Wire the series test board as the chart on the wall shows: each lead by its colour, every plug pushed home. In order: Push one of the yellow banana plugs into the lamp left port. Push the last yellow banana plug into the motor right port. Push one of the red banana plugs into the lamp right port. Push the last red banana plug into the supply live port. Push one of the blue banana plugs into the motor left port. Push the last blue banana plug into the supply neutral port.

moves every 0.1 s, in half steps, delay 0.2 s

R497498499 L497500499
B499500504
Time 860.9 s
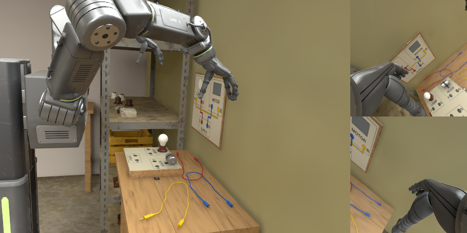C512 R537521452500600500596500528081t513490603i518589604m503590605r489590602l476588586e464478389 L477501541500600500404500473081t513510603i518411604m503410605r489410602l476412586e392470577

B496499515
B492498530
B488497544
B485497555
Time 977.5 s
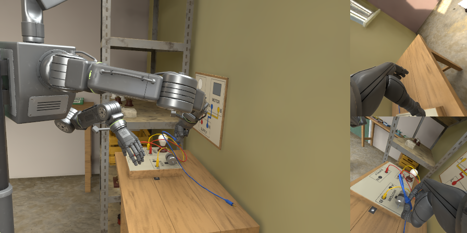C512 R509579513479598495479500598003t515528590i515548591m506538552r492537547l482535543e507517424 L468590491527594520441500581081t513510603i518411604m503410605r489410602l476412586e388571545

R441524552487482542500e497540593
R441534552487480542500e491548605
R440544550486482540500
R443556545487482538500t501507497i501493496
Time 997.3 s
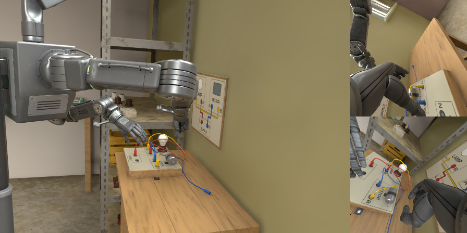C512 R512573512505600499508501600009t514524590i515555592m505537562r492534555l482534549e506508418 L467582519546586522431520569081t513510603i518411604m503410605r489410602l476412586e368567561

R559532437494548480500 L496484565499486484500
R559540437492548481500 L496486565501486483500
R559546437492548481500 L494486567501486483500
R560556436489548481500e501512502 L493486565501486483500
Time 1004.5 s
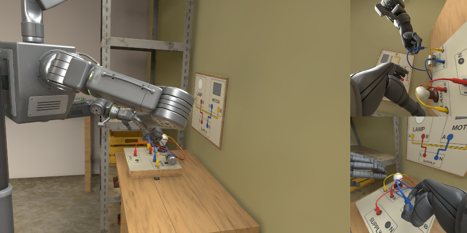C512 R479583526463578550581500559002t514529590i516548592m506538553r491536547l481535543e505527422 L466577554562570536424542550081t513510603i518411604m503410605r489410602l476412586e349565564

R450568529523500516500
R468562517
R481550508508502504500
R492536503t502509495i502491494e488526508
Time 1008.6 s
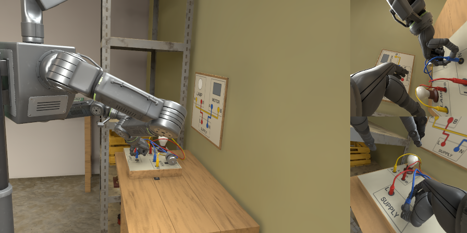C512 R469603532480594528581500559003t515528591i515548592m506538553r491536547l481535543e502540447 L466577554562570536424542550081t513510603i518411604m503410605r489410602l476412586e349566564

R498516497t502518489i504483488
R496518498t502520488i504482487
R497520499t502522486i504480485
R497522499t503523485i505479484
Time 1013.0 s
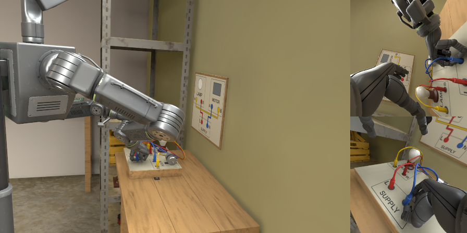C512 R469608531481595526581501559006t514526591i515550592m506538553r491536547l481535543e501542447 L466577554562570536424542550081t513510603i518411604m503410605r489410602l476412586e349566564

Rt498485502i498516502m500499506r500499504l500499503
Rt499484507i499517508m500500505l501498503
Rt499481512i499519513r500500502l501499502
Rt499477509i500520510l501499502
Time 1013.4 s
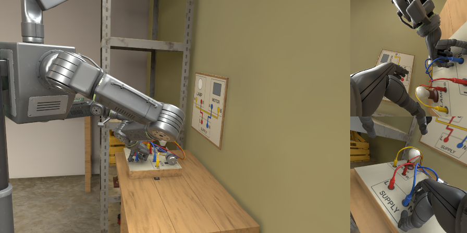C512 R470608531481595526581500559027t513512592i513567593m506536559r491534551l482534547e501542447 L466577554562570536424542550081t513510603i518411604m503410605r489410602l476412586e349566564

Rt498479504i501518506m500500501r500500502
Rt500489499i502515499r500500502l500500501
Rt501498500i501510497l500500501
Ri499504498r500500502
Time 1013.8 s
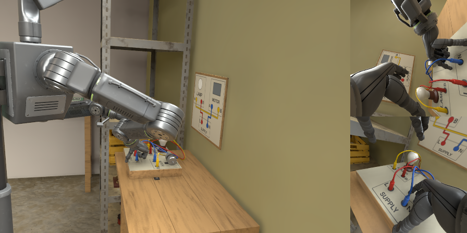C512 R469606530482595527581498559058t512489602i515583606m506536562r491534553l482532549e501542447 L465576553562569536425542551081t513510603i518411604m503410605r489410602l476412586e349565564

Rt500503502i499505498
Ri499506497
Rt499504501i498506497r500499501
Rt499504501i498506497
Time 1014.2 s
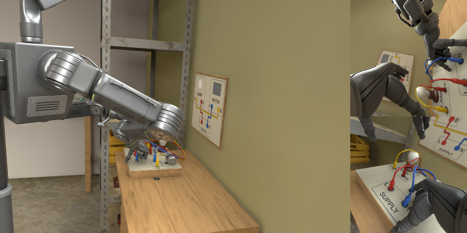C512 R469607531482594528581498559062t514487602i516586605m506536562r491534555l482532550e501542447 L466577554562570536425542551081t513510603i518411604m503410605r489410602l476412586e349566564

Rt498505501
Ri497505498
Rt498505502
Rt498505502i496504498
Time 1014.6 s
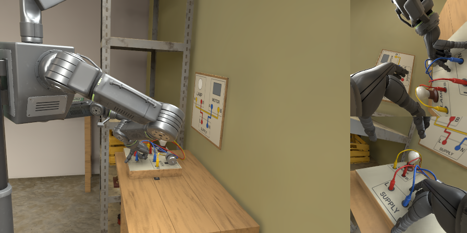C512 R469607531482594527581498559063t513488602i516589604m506536562r492533556l482532550e501542447 L466577554562570536425542551081t513510603i518411604m503410605r489410602l476412586e349566564

Rt498506502i495501499
Rt498507502i495499500
Ri495497500
Rt499507502i495496501
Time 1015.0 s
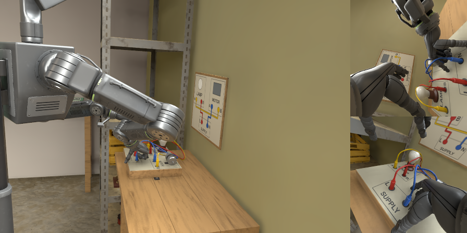C512 R469607531481595527581499559065t513487603i514594602m506536562r492533556l482532550e501542447 L466577554562570536425542550081t513510603i518411604m503410605r489410602l476412586e349566564

Rt499508502i495495501
R506508498i495494502
R507502496i496493502
R508490494t499509502i496492502
R511472491t499509503i496491503
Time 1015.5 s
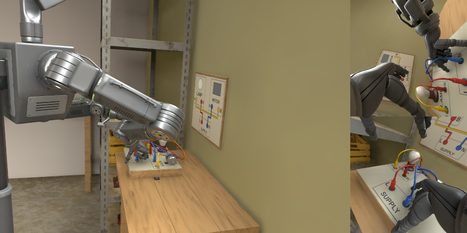C512 R469607531482595527580499560065t513488602i513594602m506536562r492533556l482532550e501542447 L466577554562570536425542550081t513510603i518411604m503410605r489410602l476412586e349565564

R511450488497502499500t498509503i497492502
R511418483495500496500t498504501i500498501e519454489
R508390480493500493500t500496499i502502500e523438492
R509374482490500492500t501494498i503504499e525424498
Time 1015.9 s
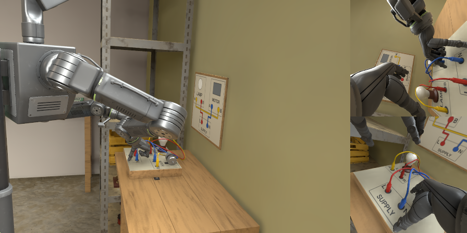C512 R471602530481595526581500559053t512496605i509585605m506536562r492533556l482532550e502540445 L466577554562570536424542551081t513510603i518411604m503410605r489410602l476412586e349566564

R509372482487500492500t501494498e526402509
R509384484487500492500e521392520
R507404488487500492500i501503499e516396523
R502438492e508424519
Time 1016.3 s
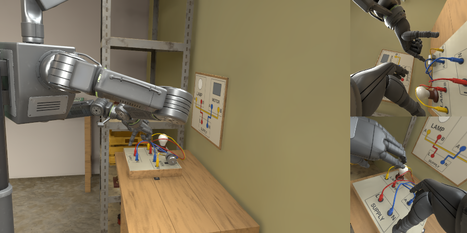C512 R473583527486597521581499559058t512491603i512586605m506536562r492533556l482532550e506529445 L466577554562570536424542551081t513510603i518411604m503410605r489410602l476412586e349566564

hold
hold
R499496498
hold
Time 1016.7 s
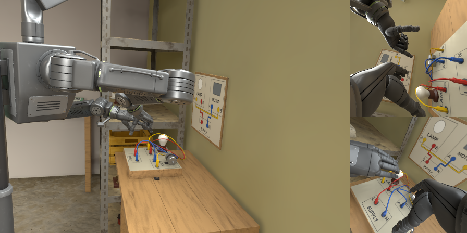C512 R474573526489598517581499559059t512490603i513586605m506536562r492533556l482532550e508516447 L466577554562570536424542550081t513510603i518411604m503410605r489410602l476412586e349565564

hold
hold
hold
hold
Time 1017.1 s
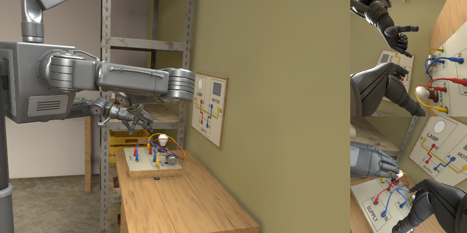C512 R474573526489598516581500559060t512490603i513587605m506536562r492533556l482532550e508515448 L466577554562570536424542550081t513510603i518411604m503410605r489410602l476412586e349565564

hold
hold
hold
hold
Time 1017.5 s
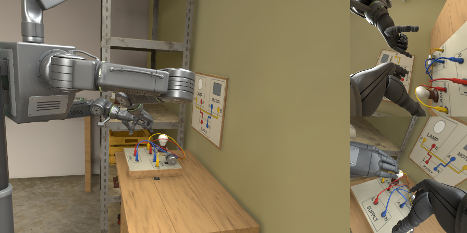C512 R474573526489598516581500559060t512490603i513587604m506536562r492533556l482532550e508515448 L466577554562570536424542550081t513510603i518411604m503410605r489410602l476412586e349565564

hold
hold
hold
hold
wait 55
done
